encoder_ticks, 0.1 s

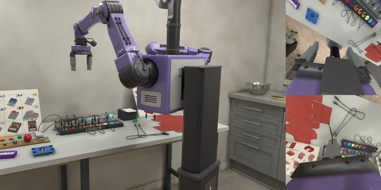R joints 147 73 48 118 -35 -114 73, 426 -327 337, 5 -1 -100, -8 100 -2, 2. L joints 156 0 15 79 22 -93 43, 537 149 429, 0 0 -100, 0 -100 0, 94. Torso joints 832. Base. Camera -589 991 503, 63 -76 -16, -77 -64 1
3726,2877,2589,3393,1646,748,2878,2,3820,2043,2223,2946,2294,993,2540,94,832,0,0,2048

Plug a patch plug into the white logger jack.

3724,2869,2591,3392,1647,752,2880,0,3819,2048,2220,2947,2292,994,2535,94,832,0,0,2085
